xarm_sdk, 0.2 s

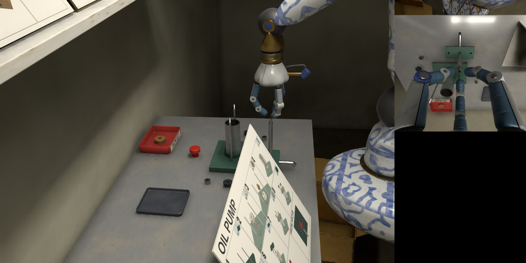R 390 -2 196, 1 1 -100, 32 95 1, 21, tips 0 -20 145, 16 9 145, -15 9 145. Base. Camera 116 1060 721, 38 -80 -47, -92 -40 -8
arm.set_servo_cartesian([389.5, -2.4, 196.1, 179.5, 0.2, 161.4])
arm.set_gripper_position(127)
arm.move_thumb(0.0, -20.3, 145.4)
arm.move_index(15.5, 9.1, 144.7)
arm.move_middle(-15.2, 8.9, 144.6)
base.move(0.0, 0.0, 0.0)

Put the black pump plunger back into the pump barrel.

arm.set_servo_cartesian([389.7, -3.4, 175.3, 179.5, 0.2, 161.4])
arm.set_gripper_position(181)
arm.move_thumb(0.0, -23.1, 146.4)
arm.move_index(20.2, 11.6, 146.3)
arm.move_middle(-19.9, 11.5, 146.2)
base.move(0.0, 0.1, 0.0)
